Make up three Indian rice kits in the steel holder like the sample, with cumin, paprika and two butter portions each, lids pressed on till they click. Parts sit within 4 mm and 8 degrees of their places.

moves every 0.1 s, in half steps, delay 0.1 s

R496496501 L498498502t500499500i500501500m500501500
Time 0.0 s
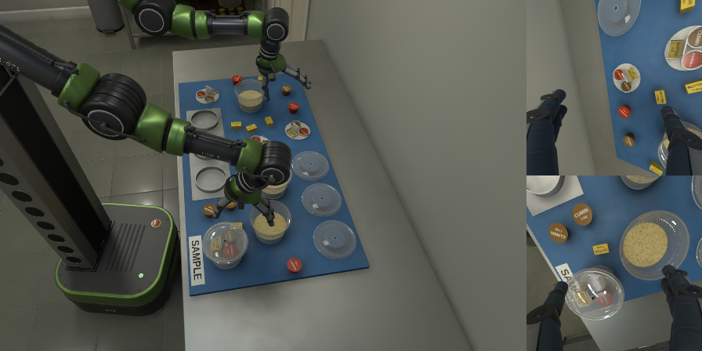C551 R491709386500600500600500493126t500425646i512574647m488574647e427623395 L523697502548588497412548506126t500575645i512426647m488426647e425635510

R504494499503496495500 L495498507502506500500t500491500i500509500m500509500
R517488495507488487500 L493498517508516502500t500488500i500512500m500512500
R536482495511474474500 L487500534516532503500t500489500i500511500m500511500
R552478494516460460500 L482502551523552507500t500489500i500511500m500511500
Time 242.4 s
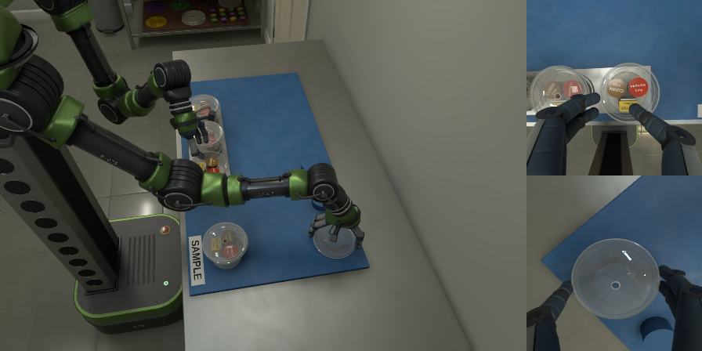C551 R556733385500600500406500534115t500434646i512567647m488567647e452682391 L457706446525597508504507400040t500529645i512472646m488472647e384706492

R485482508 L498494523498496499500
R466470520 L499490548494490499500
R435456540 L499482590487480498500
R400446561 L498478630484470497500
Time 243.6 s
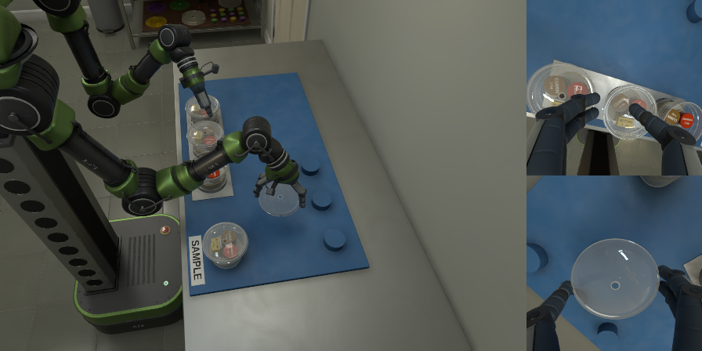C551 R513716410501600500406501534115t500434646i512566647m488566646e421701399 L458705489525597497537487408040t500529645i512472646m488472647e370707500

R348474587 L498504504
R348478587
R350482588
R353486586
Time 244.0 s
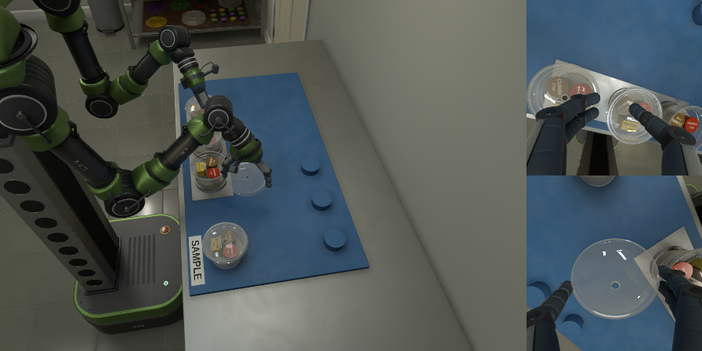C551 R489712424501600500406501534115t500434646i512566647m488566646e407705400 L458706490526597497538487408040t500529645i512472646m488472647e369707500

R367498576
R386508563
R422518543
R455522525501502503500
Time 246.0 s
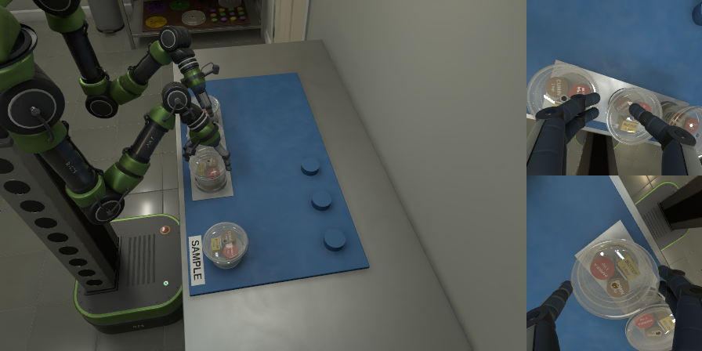C551 R462716440500600500406500534115t500434646i512566647m488566646e394707397 L458707490526597497538487408040t500529645i512472646m488472647e369707500

R497518496
hold
hold
hold
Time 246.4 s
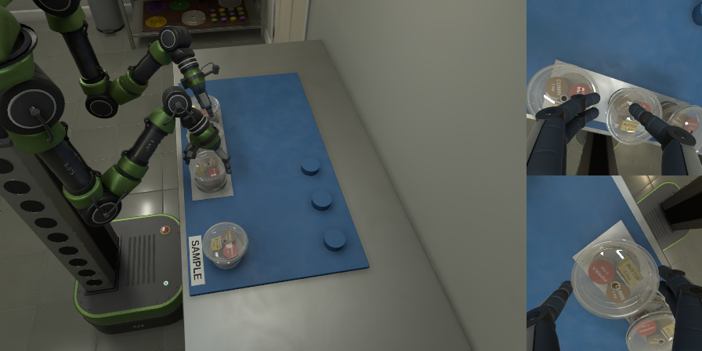C551 R462718439500600500406500534115t500434646i512566647m488566646e392707395 L458707490526597497538487408040t500529645i512472646m488472647e369707500

hold
Rt500506501i500496501m500494501
Rt500499500i500500501m500500501
Rt500498500i500501500m500502500
Rt500497500i500502500m500503500
Rt500497500i500503500m500503500
Rt500493500i500505500m500506500
Rm500504500
Ri500503500
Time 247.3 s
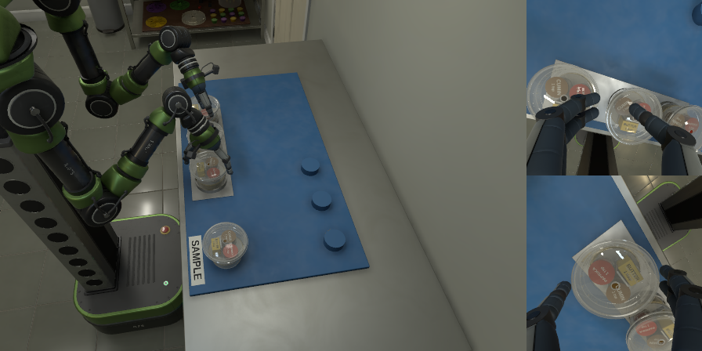C551 R462718439500600500406500534126t500429645i512571647m488572646e392707395 L458707490526597497538487408040t500529645i512472646m488472647e369707500

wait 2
R498494499
R498482499
R498474499
R497472501
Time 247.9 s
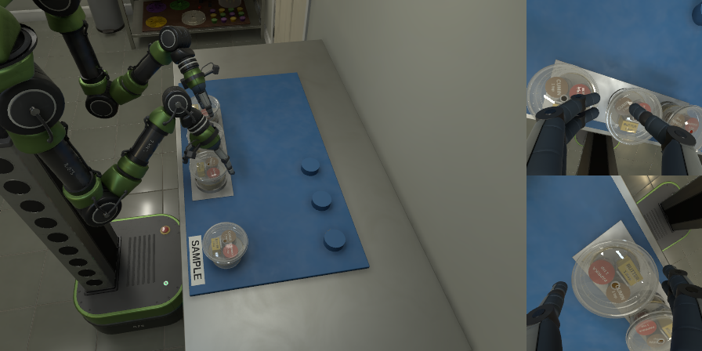C551 R462718439500600500406500534126t500425645i512574647m488574646e392707395 L458707490526597497538487408040t500529645i512472646m488472647e369707500

R496478503
hold
R499492502
hold
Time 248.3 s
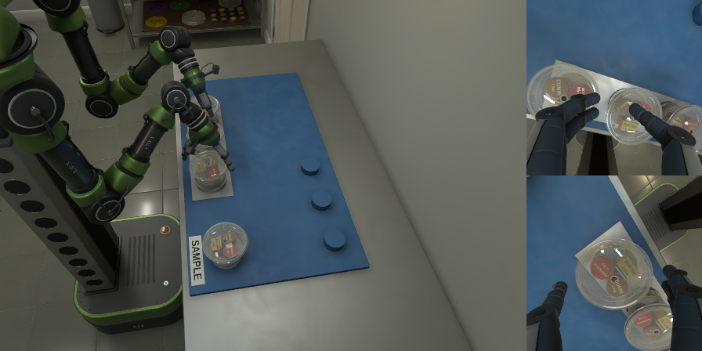C551 R462714440500600500406500534126t500425645i512574647m488574646e394707397 L458707490526597497538487408040t500529645i512472646m488472647e369707500

hold
hold
R498500499t500505501i500496500m500495501
R496502498t500513501i500488500m500487501
Rt500512500
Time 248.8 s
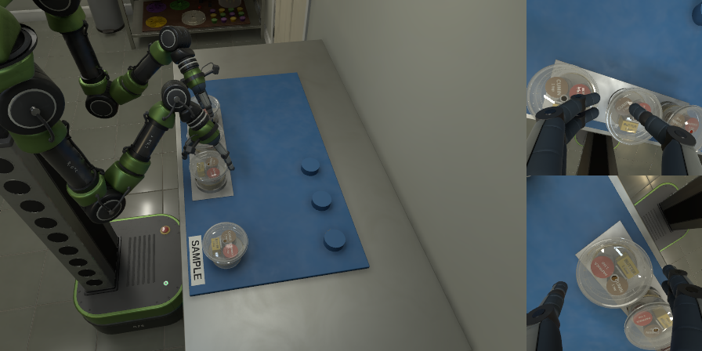C551 R462714440500600500406500534126t500426645i512573647m488573646e394707397 L458707490526597497538487408040t500529645i512472646m488472647e369707500

R498502499t500510499i500490499m500490499
Rt500510499i500490499m500490499
R498502499t500502500i500500499m500501500
Rt500505501i500496501m500497501
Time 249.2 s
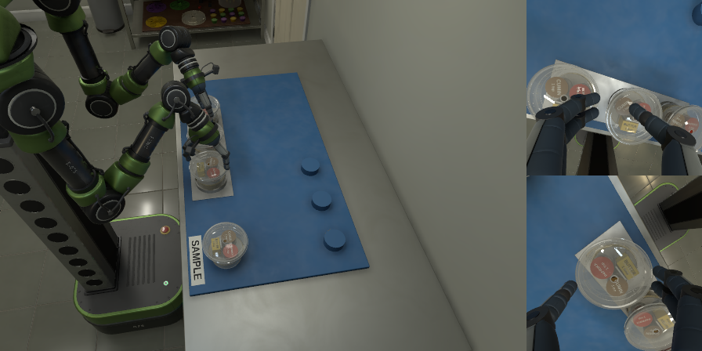C551 R462714440500600500406500534101t500440646i512559647m488558647e394707397 L458707490526597497538487408040t500529645i512472646m488472647e369707500

R498502499t500503500i500496500m500496500
R498504499m500497499
R498510499t500503499m500497499
R498514499m500499500
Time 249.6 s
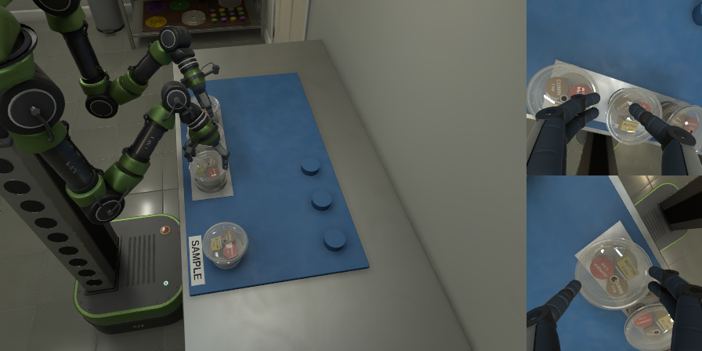C551 R462715440500600500406500534092t500445646i512554647m488554647e394707397 L458707490526597497538487408040t500529645i512472646m488472647e369707500

R498516499t500507500i500495500m500494500
R498520499t500501500i500498500m500497500
R498524499
R498526499i500498501m500496501
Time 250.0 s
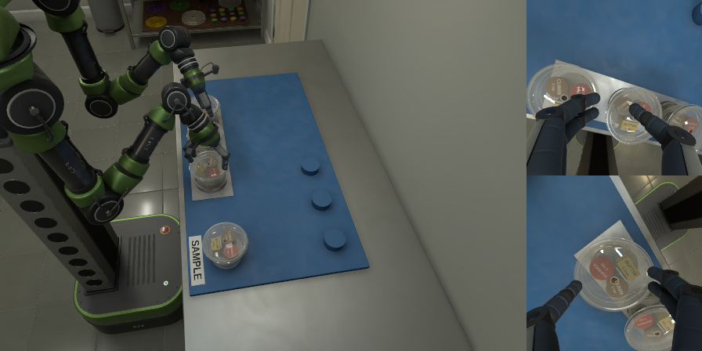C551 R462715440500600500406500534091t500446645i512553646m488555646e393707396 L458707490526597497538487408040t500529645i512472646m488472647e369707500

R498530499t500502501
Rm500495501
Ri500497501
R499518497i500497502
R499508497t500503502m500494502
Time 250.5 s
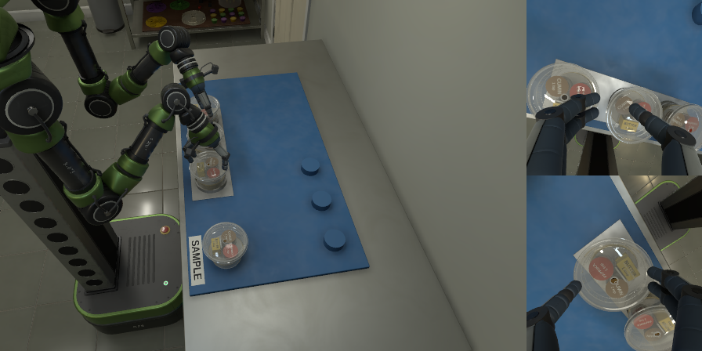C551 R462716440500600501406500534091t500445645i512553646m488554646e393707396 L457707490526597497538487408040t500529645i512472646m488472647e369707500

R499496497i500497502
R499488497t500504501
R498484499t500502501m500497501
R498484499t500504500i500496500m500497500
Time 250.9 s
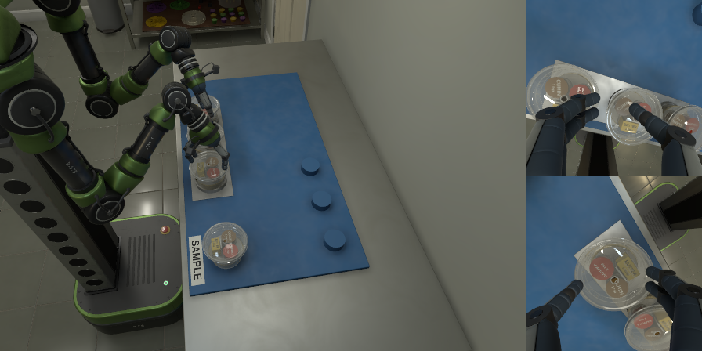C551 R462715440499600500406499534085t500448646i512551647m488550647e394707397 L458707490526597497538487408040t500529645i512472646m488472647e369708500

Rt500508500i500494500m500495500
R496494498t500510499i500493499m500494499
Rt500496499i500504499m500504499
R498498499
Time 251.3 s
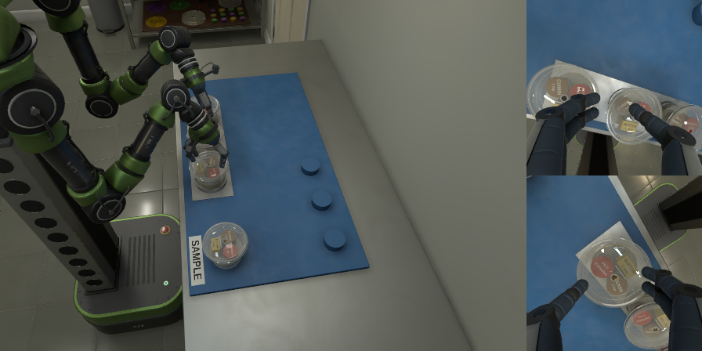C551 R462713440500600500406500534072t500456646i512545647m488545647e394707397 L458707490526597497538487408040t500529645i512472646m488472647e369707500

hold
hold
R496476498500500496500t500493500i500507500m500507500 L501484503t500509500i500491500m500491500
R496450498501500489500t500489500i500512500m500511500 L507468508t500517500i500482500m500483500
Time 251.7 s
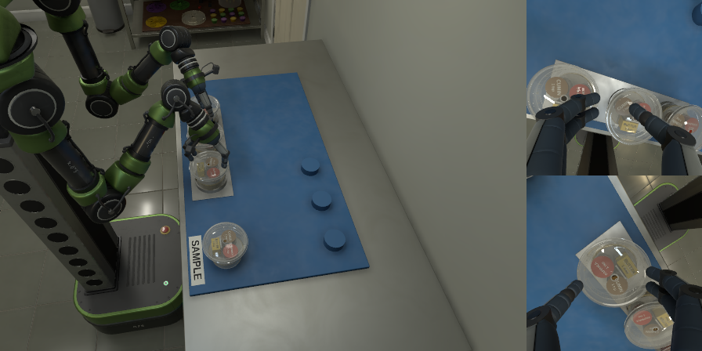C551 R462713440500600500406500534088t500447646i512552646m488552647e394707397 L458707490526597497538487408040t500529645i512472646m488472647e369707500

R496414500504500478500t500490500i500510500 L526446525t500524500i500475500m500476500
R496394500505500471500 L544436543t500527500i500472500m500473500
R496402500507500472500 L558438556t500520500m500480500
R496426498504500478500 L559450557m500488499
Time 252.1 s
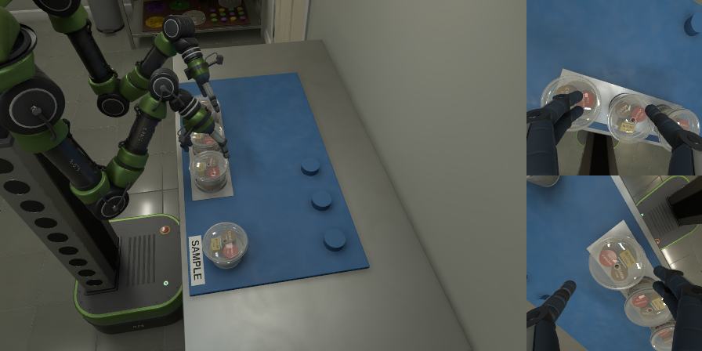C551 R462700440512599502407510534108t500437646i512562647m488562647e396707400 L463699494526597497538487408095t500557646i512444647m488445647e378707502

R496458498 L547466546
L531478532
L516488518
R496498498501500498500 Li500499500
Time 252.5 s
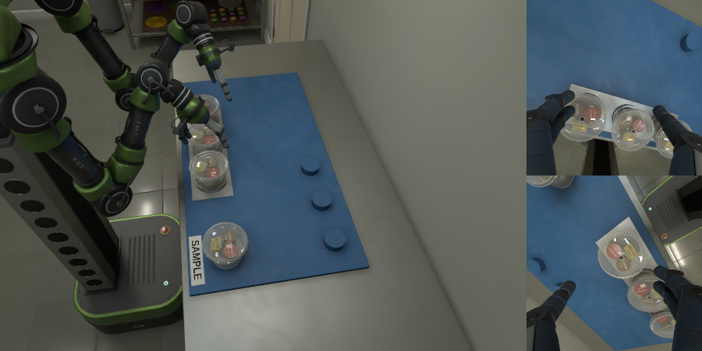C551 R462693440519598503408517534109t500436646i512562647m488562647e397706402 L470693502525597497538487408109t500564646i512438647m488437646e391705505

hold
hold
hold
hold
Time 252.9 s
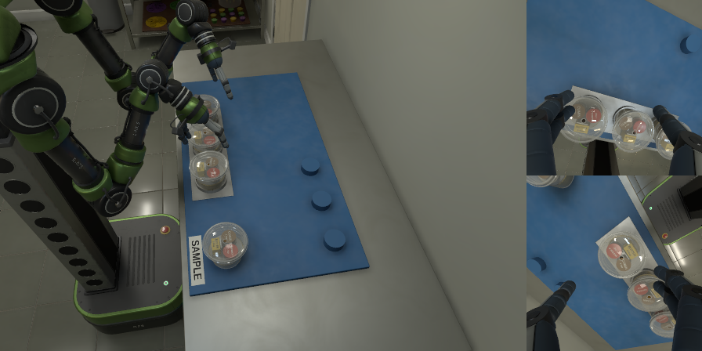C551 R462693440520598503408517534109t500436646i512562647m488562647e397706402 L471693502526597497538487408110t500564646i512437647m488437646e393704506

hold
R498498499
hold
hold
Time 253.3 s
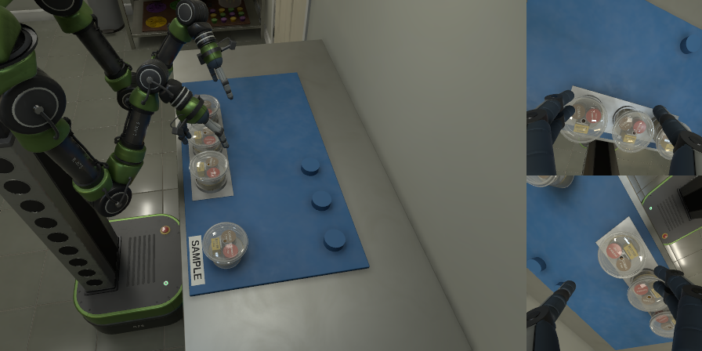C551 R462693440520598503408517534109t500436646i512562647m488562647e397706402 L471693502526597497538487408110t500564646i512437647m488437646e393704506

hold
hold
hold
hold
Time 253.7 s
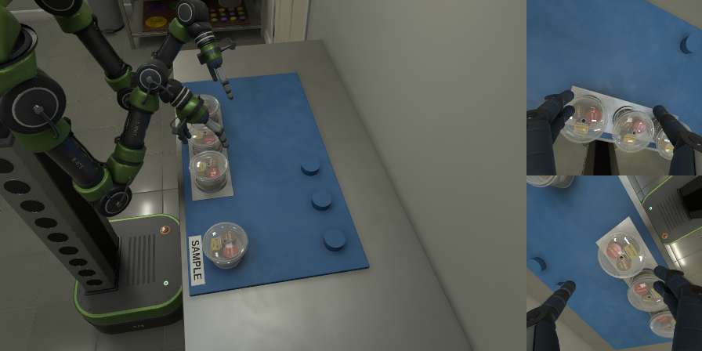C551 R462693440520598503408517534109t500436646i512562647m488562647e397706402 L471693502526597497538487408110t500564646i512437647m488437646e393704506

done
